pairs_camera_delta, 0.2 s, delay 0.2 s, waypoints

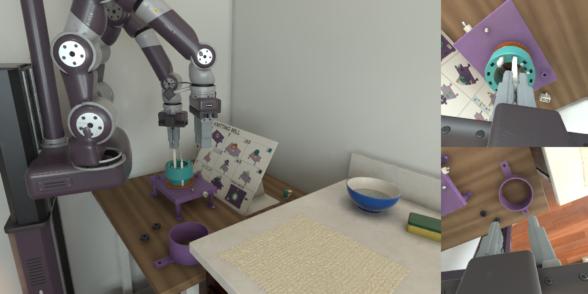R -48 -17 819, -2 95 32, 37 30 -88, 36. L -169 -9 1092, -1 95 32, -99 -6 15, 7. Base. Camera 599, 1 -95 -32

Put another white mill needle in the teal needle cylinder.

R: position x=+0 y=+0 z=+1 rotation rx=+0.0 ry=-0.1 rz=+0.0 | L: position x=+0 y=+44 z=+15 rotation rx=-0.2 ry=-0.2 rz=-0.1 grip=-7 | base forward=+1 left=+0 turn_left=-0.1
